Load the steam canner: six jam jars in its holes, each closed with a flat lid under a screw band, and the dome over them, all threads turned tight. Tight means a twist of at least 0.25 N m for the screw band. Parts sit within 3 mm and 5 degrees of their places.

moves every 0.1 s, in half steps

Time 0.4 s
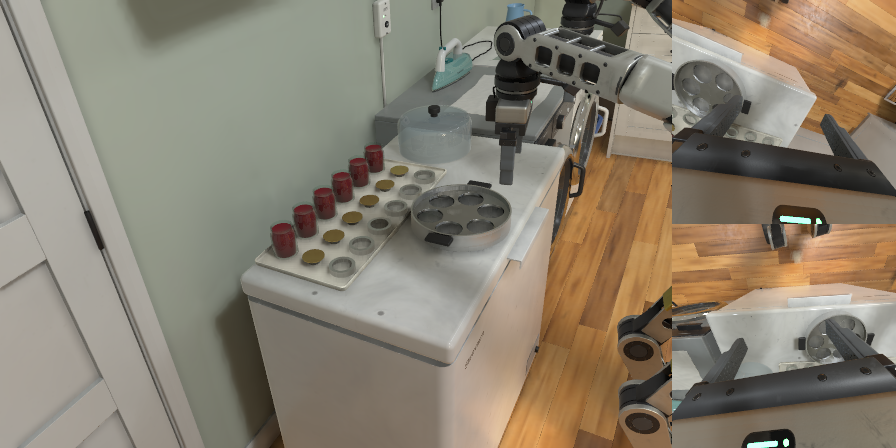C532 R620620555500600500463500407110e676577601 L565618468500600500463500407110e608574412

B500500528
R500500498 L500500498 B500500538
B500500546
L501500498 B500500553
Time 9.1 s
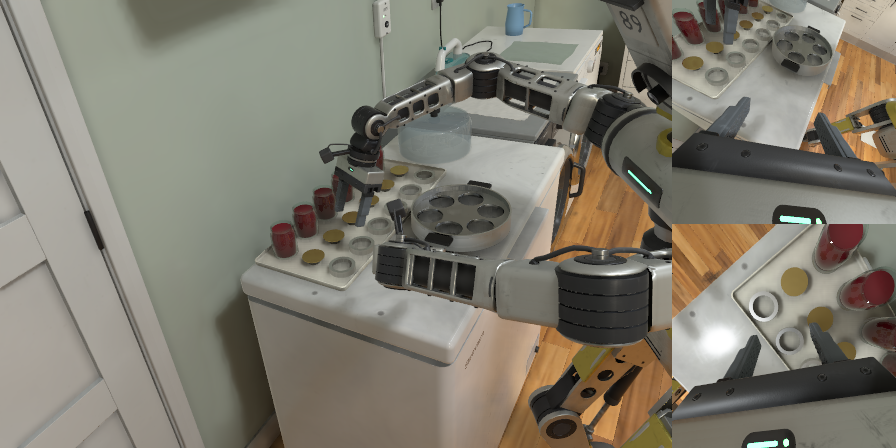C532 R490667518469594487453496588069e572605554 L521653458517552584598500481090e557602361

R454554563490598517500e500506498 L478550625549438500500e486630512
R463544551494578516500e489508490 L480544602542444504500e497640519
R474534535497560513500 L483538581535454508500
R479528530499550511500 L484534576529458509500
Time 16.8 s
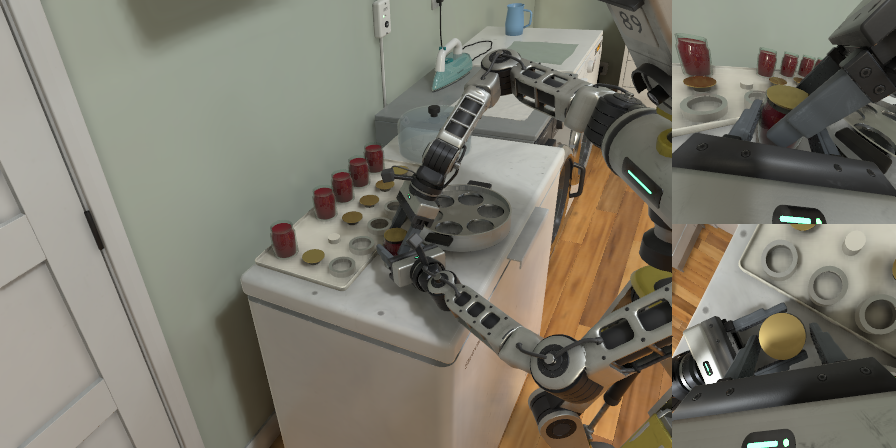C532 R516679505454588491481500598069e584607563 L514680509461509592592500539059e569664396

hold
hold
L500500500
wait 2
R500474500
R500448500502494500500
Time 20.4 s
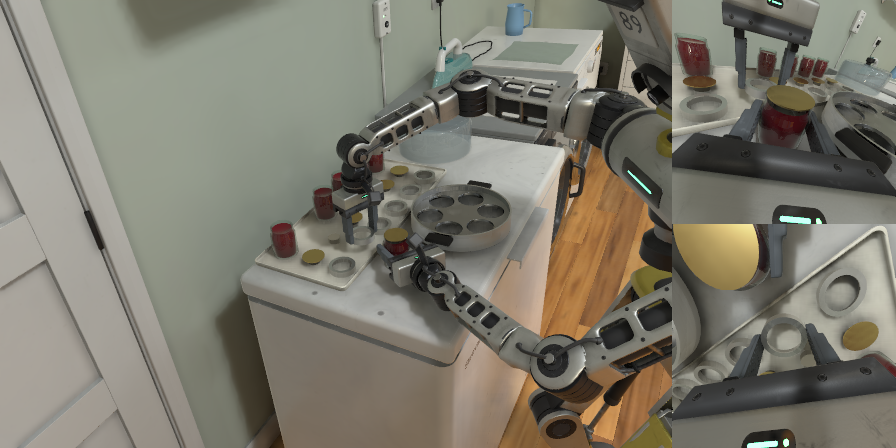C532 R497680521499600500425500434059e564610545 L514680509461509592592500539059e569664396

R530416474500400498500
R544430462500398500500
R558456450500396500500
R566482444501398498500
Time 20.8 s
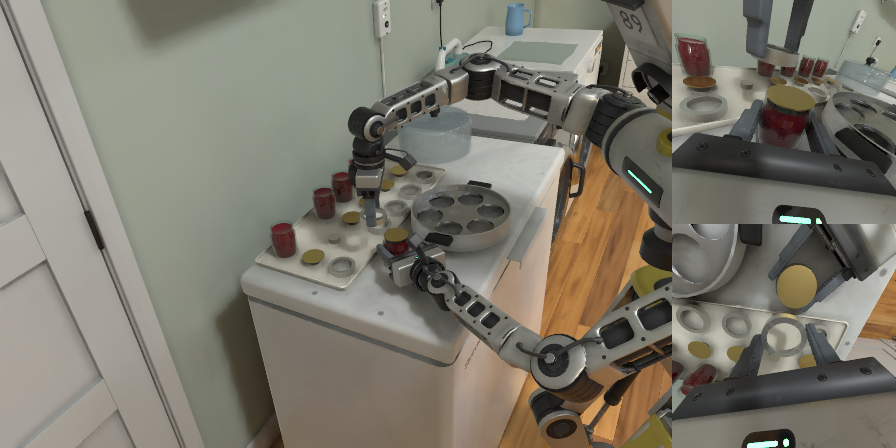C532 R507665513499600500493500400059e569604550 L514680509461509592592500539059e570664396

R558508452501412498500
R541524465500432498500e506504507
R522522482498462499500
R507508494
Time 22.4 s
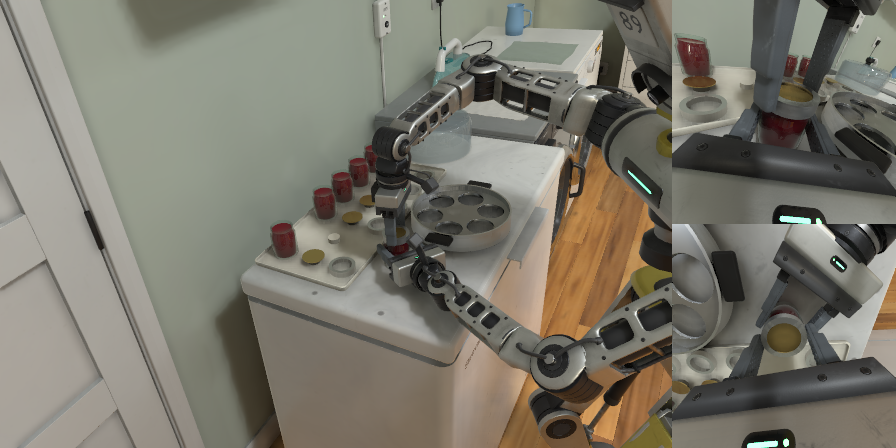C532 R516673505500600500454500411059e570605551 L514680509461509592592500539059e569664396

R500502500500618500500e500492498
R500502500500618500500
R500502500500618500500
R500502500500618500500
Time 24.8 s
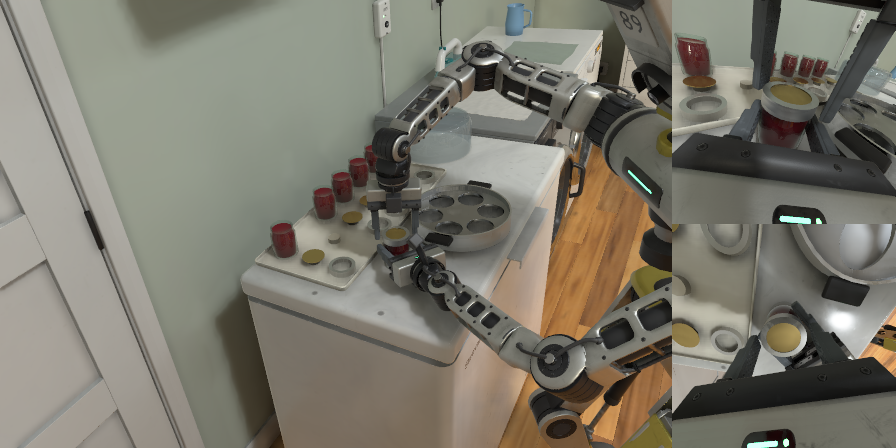C532 R516673505500600500600500502070e569598549 L514680509461509592592500539059e569664396

R500500500500382500500
R500500500500382500500
R500500500500382500500e500504502
R500500500500382500500
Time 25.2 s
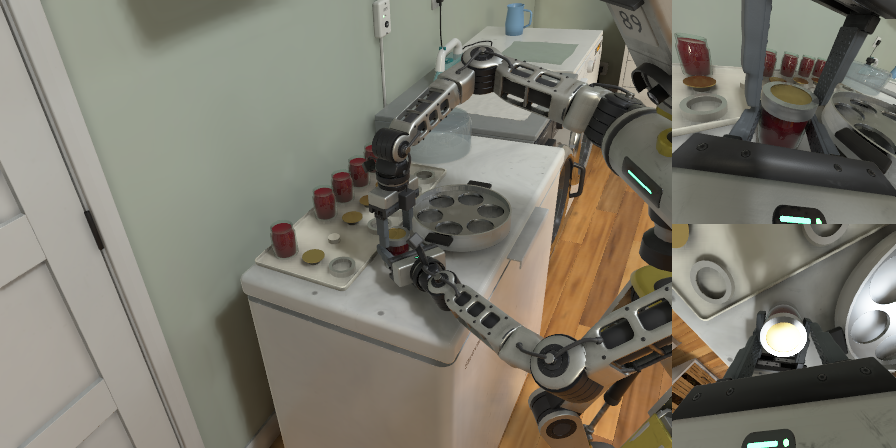C532 R516673505500600500561500579070e569600550 L514680509461509592592500539059e569664396

R500500500500382500500
R500500502500382500500
R500500502500382500500e500504502
R500500500500382500500
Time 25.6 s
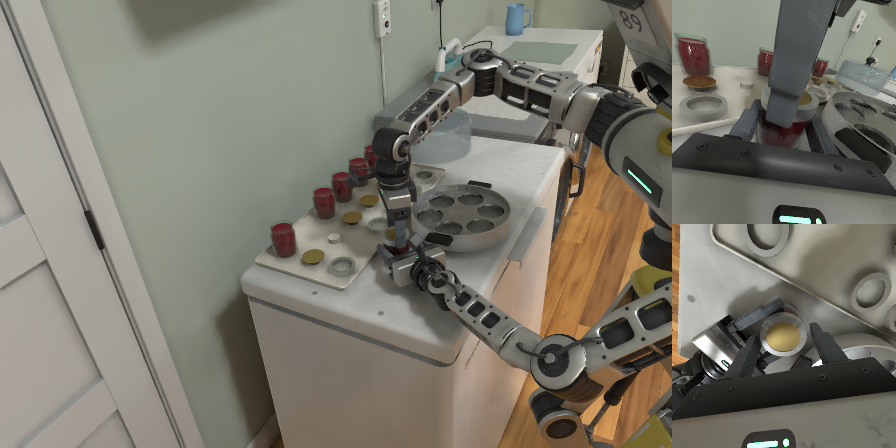C532 R516673505500600500476500597070e570602550 L514680509461509592592500539059e570664396

R500500498500382500500
R500500500500382500500
R500500500500386500500e500502500
R500500500500406500500
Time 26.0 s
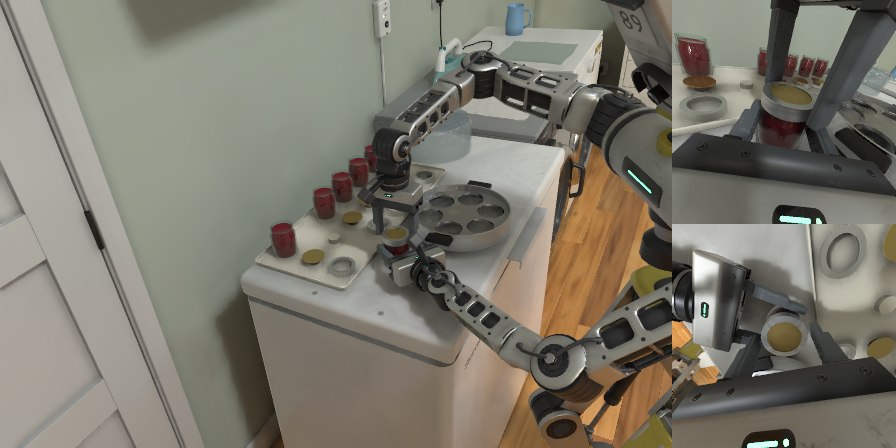C532 R516673505500600500411500545070e570603551 L514680509461509592592500539059e569664396

R500500500500440500484
R500500500500514500500
R500500500500582500500
R500500498500612500500e500494498
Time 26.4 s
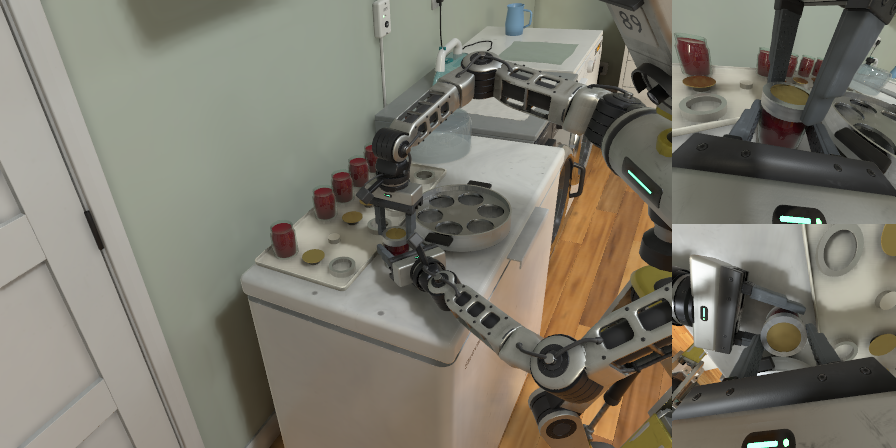C532 R516673505500600500424500565059e570604551 L514680509461509592592500539059e569664396

R500500500500618500500
R500500500498618500500e502490500
R500500500498620500490
R500500500500620500500
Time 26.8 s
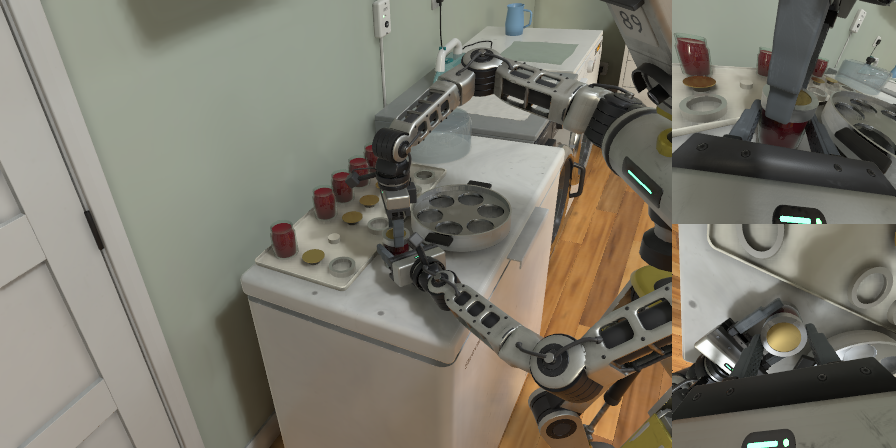C532 R516674505500600500504500600059e570602550 L514680509461509592592500539059e569664396

R500500500500618500500
R500500500500618500500e499490496
R500500500500618500500
R500500500500618500500
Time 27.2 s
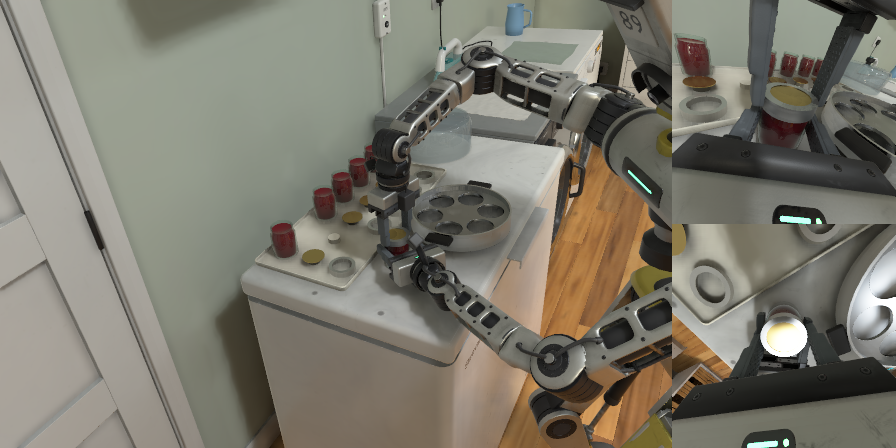C532 R516674505500600500580500560059e569600550 L514680509461509592592500539059e569664396

R500500500500618500500
R500500500500618500500e501488498
R500500500500616500500
R500500500500598500500
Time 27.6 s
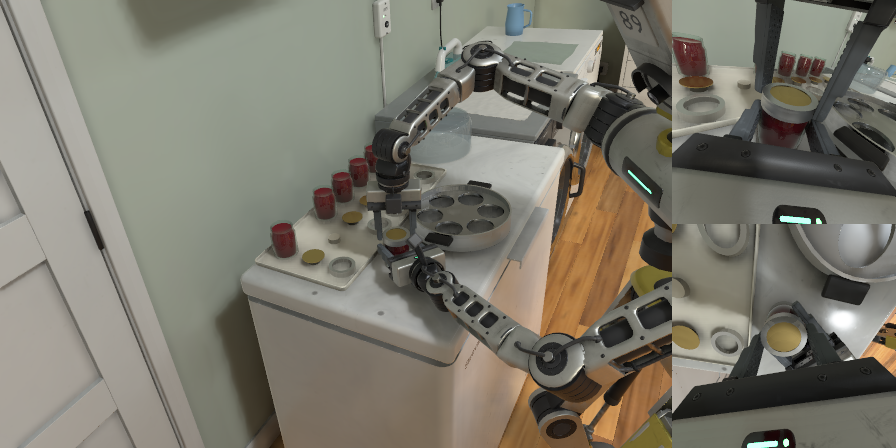C532 R516674504500600500598500480059e569599549 L514680509463509593593500537058e569663396

R500500500500574500500
R500500500500542498500
R500500500500518500500
hold
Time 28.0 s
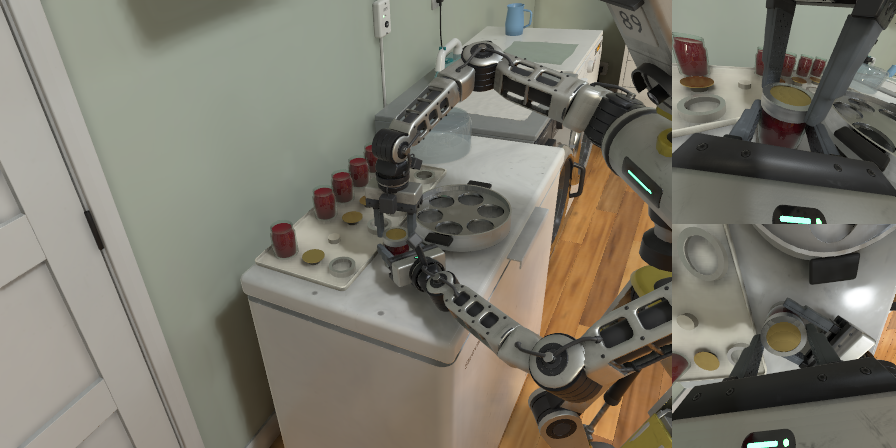C532 R516674504500600500590500457059e569598549 L514680509462509592593500538058e569664396

hold
L498500500500496500531
hold
hold
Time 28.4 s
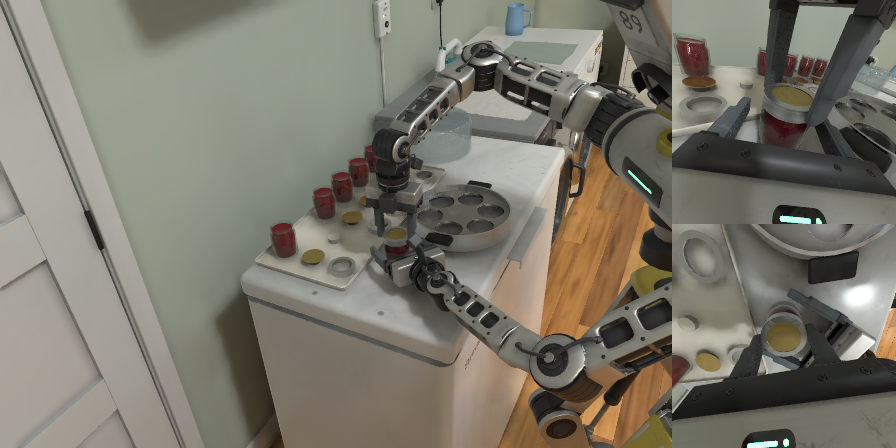C532 R516674505500600500589500455059e569598549 L514680509461509592592500539089e569664396

hold
R500496500500498500500
R500474500500496500500
R500442502500494500500
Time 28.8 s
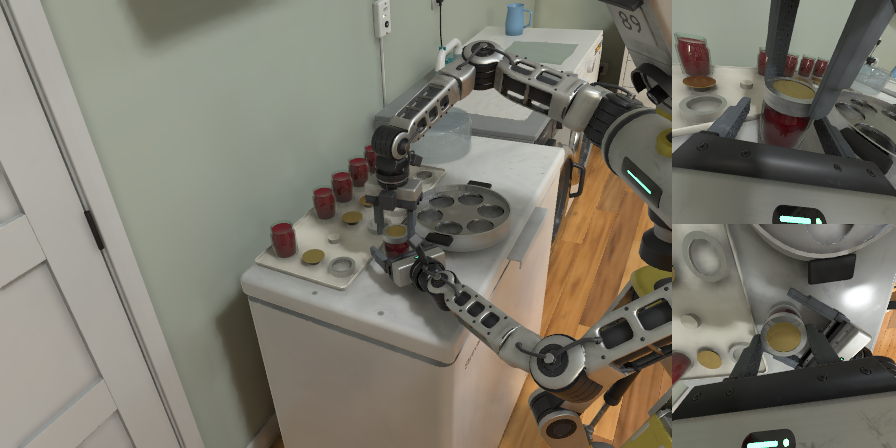C532 R516670505500600500590500457059e570598549 L514680509461509592592500539089e569664396

R505404505500484500500e522460507
R511376510500474500500
R526374522500470500500
R541390539500472500500
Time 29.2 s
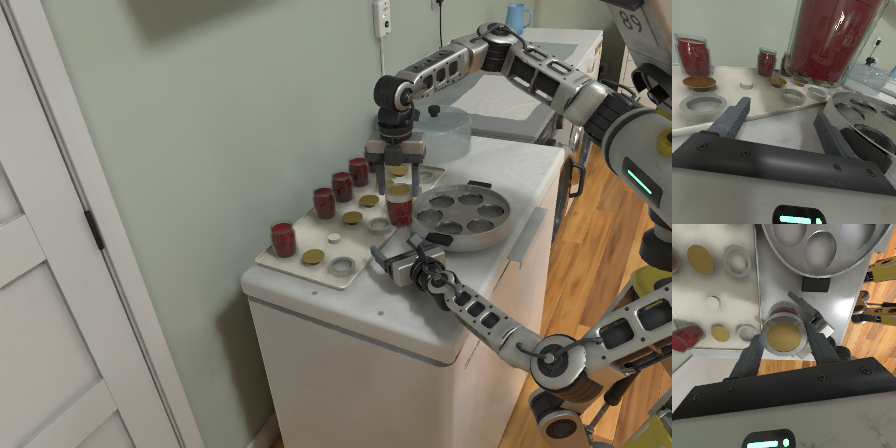C532 R520645509500600500597500475059e576589552 L514680509461509592592500539089e569664396

R560422559500472500500 L500500500
R578456573500472500500
R590492587500472500500
R596518593500470500500
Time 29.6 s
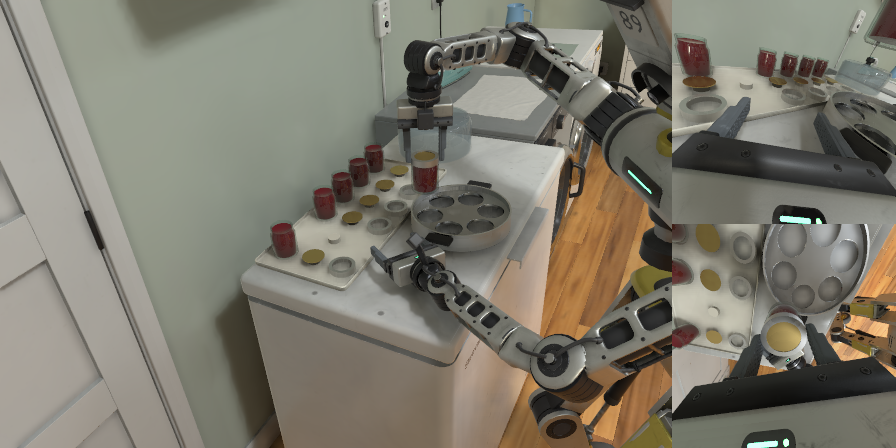C532 R537638525499600500600501496059e593594564 L514680509461509592592500539089e569664396

R598536595500468498500
R597548591501468498500
R594558588502470500500
R588566581500470500500
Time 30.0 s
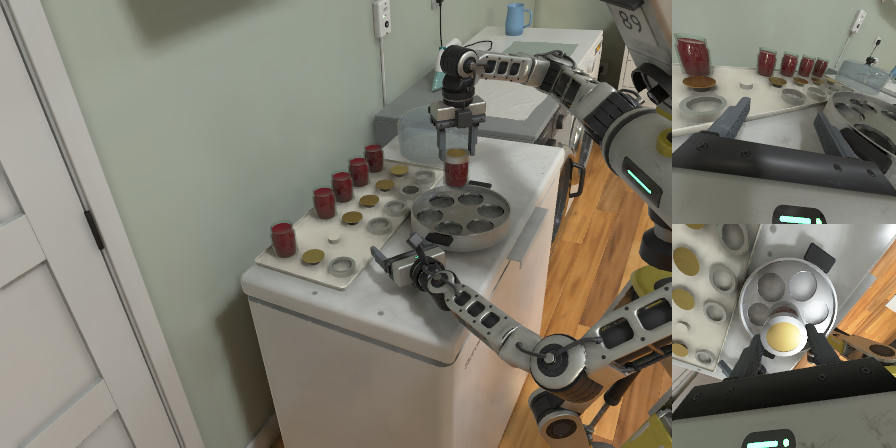C532 R558649545499600500598501519059e617615574 L514680509461509592592500539089e569664396

R570570565500472498500
R549566547501478498500e574542490
R527548524e546512493
R510530508e520496497
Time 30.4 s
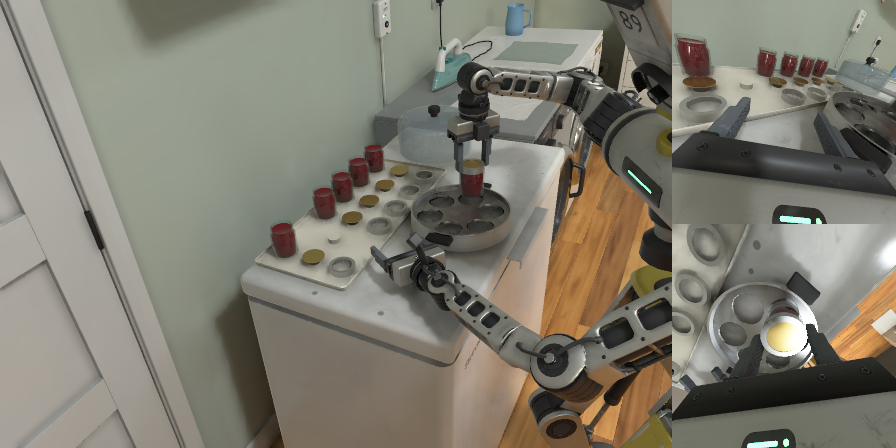C532 R567662553500600500595500532059e634627572 L514680509461509592592500539089e569664396

R500514502500498500500
hold
hold
hold
R500506498
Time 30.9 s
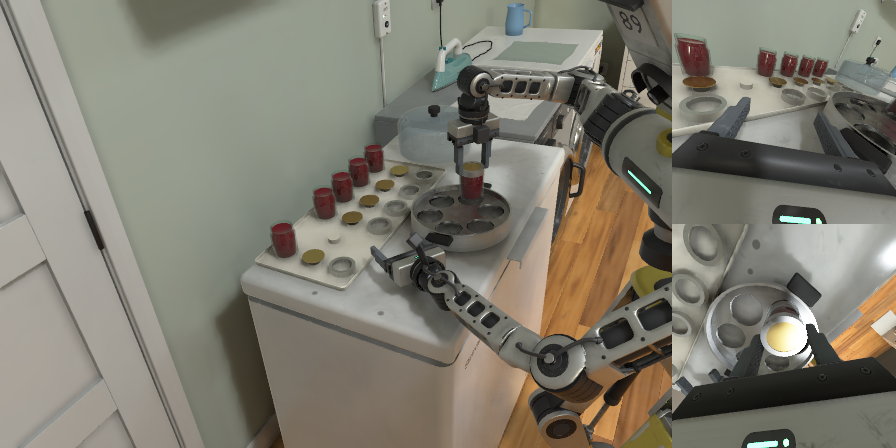C532 R567663554500600500595500533059e634626572 L514680509461509592592500539089e569664396

R498516499
R500526498
R500530498
R500520500
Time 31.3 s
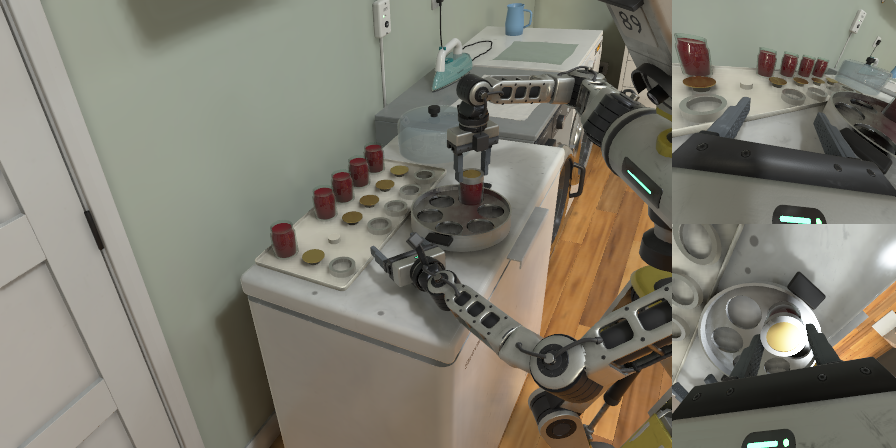C532 R567669553500600500595500532059e635626572 L514680509461509592592500539089e569664396

R500508500500500500511
hold
hold
hold
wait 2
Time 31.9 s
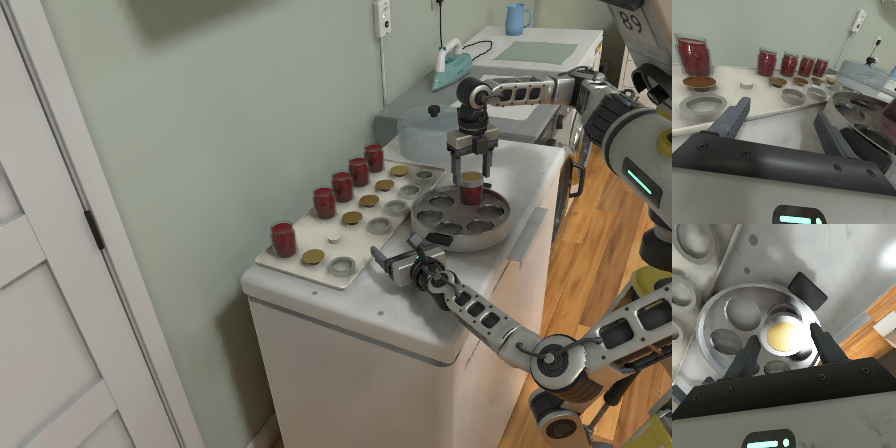C532 R567670553500600500595500532070e636626572 L514680509461509592592500539089e569664396

R498482499
R491464496502496501500
R468466487507488502500
R441478478512480505500
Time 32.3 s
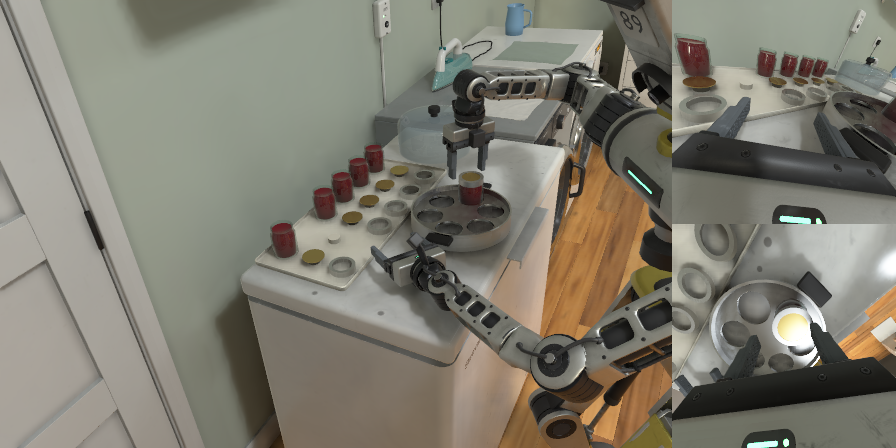C532 R562664551498600503592500538070e631624573 L514680509461509592592500539089e569664396

R409490465517470508500
R386502457519464510500
R377510453519462512500
R374516451520460515500e386444473
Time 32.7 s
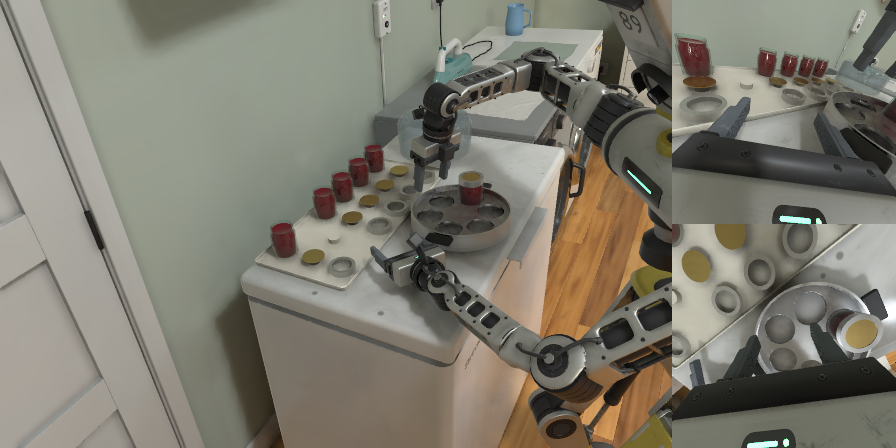C532 R537665542488598516579500562070e608612572 L514680509461509592592500539089e569664396

R374520449517460518500
R372518450515460519500
R374524449515460519500
R373524447514460521500
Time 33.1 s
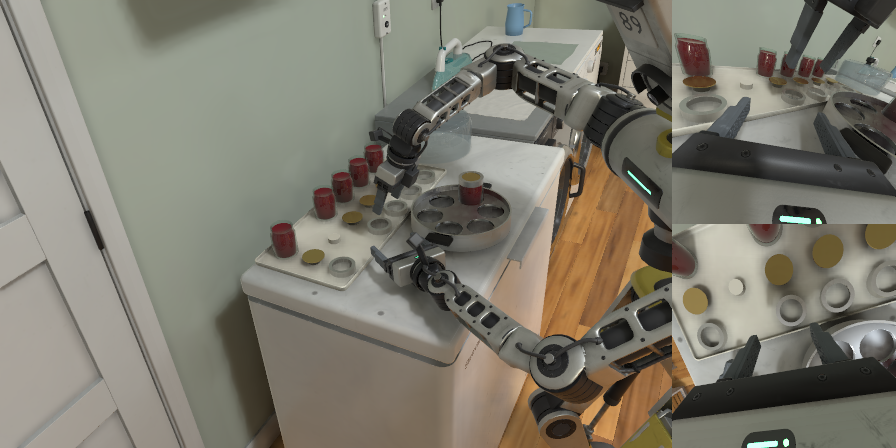C532 R509669531470593521557499582070e585604563 L514680509461509592592500539089e569664396

R373526447512460524500e423502447
R373526447510460524500e428508444
R373528447508460525500e431516439
R378530448508460523500
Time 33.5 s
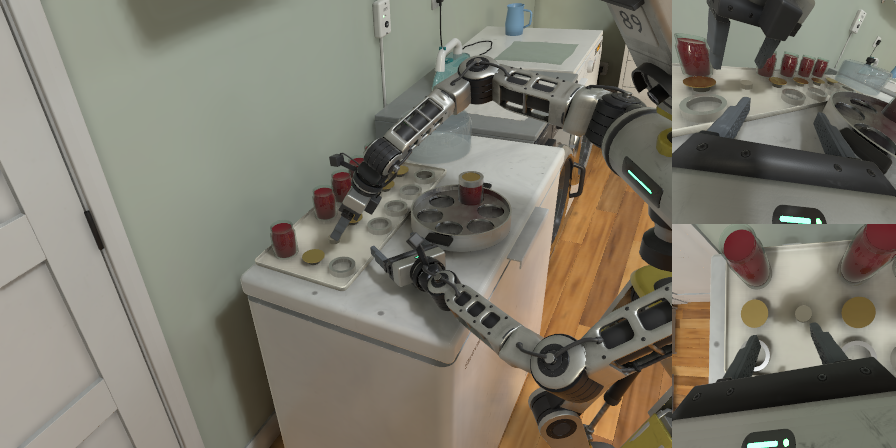C532 R482675519450585516530500595070e568606550 L514680509461509592592500539089e569664396

R396528454505466521500
R419526465502474518500
R454524483501484512500
R484522496
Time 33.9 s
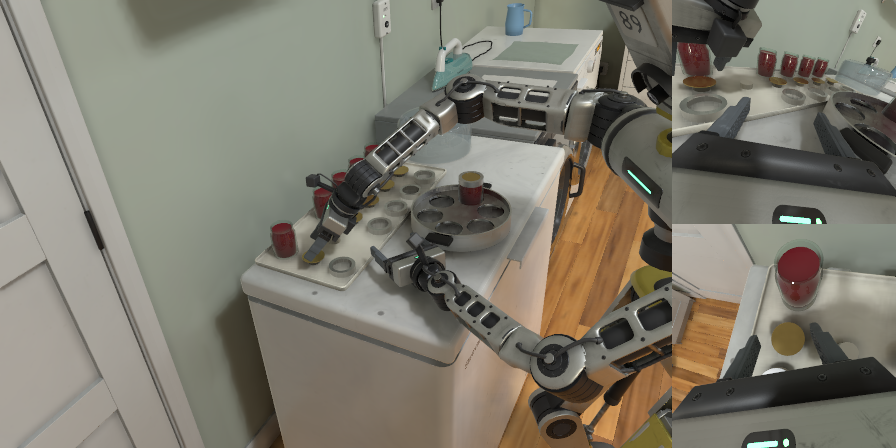C532 R468681512440579508513500599070e560612540 L514680509461509592592500539089e569664396

R497512505
R499504504
hold
hold
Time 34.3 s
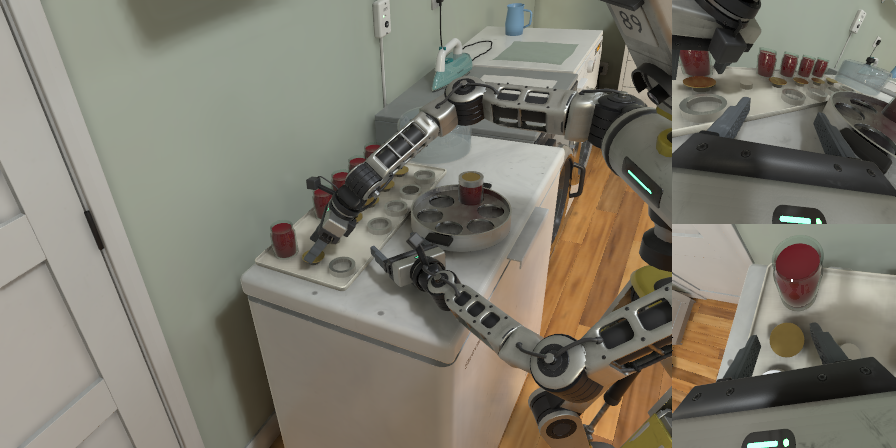C532 R467682512439579508514500599070e560613540 L514680509461509592592500539089e569664396

R499514502
R497526503
R498522500
R500508500
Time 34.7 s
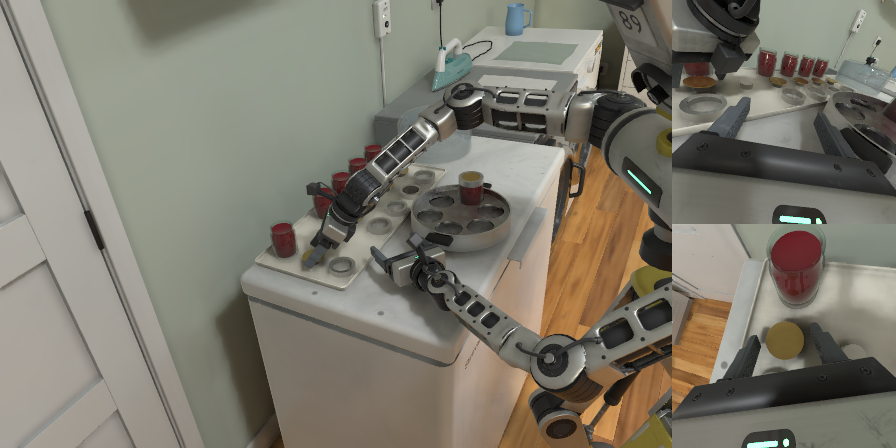C532 R467686512439579508514500599070e559615540 L514680509461509592592500539089e569664396

R500502500
hold
hold
R500500500500500500471
hold
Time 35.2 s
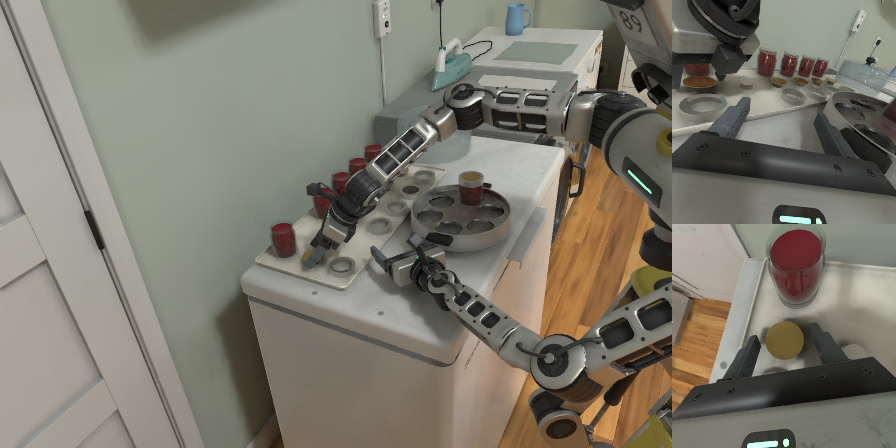C532 R467686513439579508514500599070e559616539 L514680509461509592592500539089e569664396

hold
hold
R500498500
R500484500
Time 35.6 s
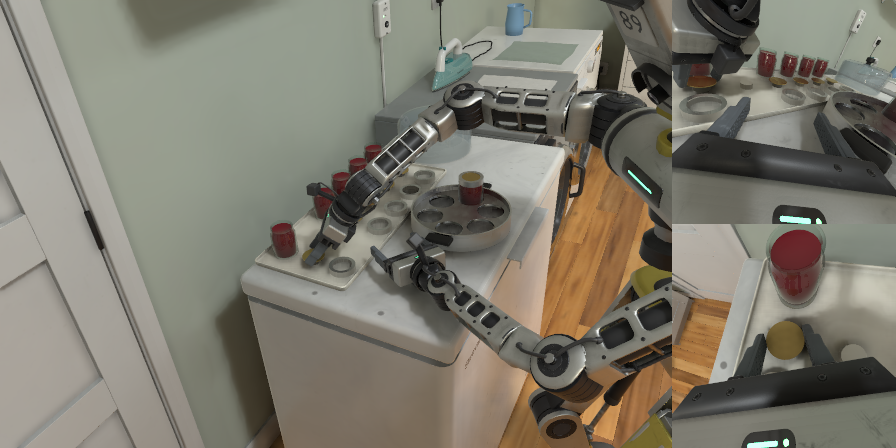C532 R467686513439579508514500599051e559616539 L514680509461509592592500539089e569664396

R498468500
R491446504
R486432510e505466503
R486438510
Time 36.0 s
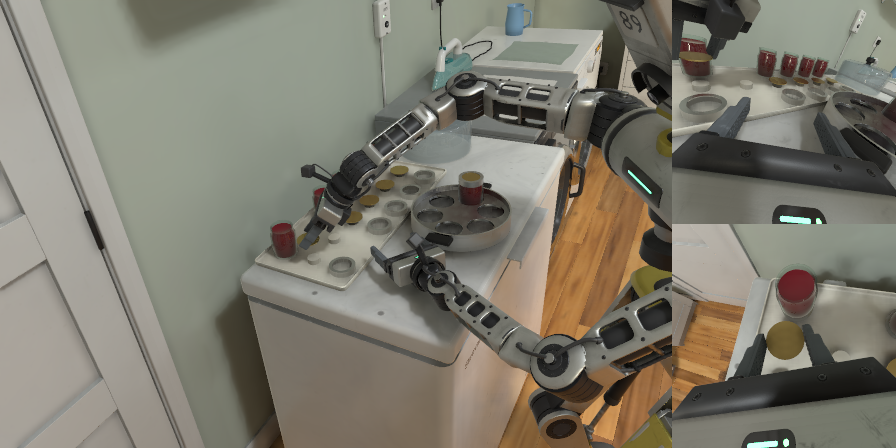C532 R465674514439579508514501599051e560611540 L514680509461509592592500539089e569664396

R489452507
R495464503
R498472500
R500486500
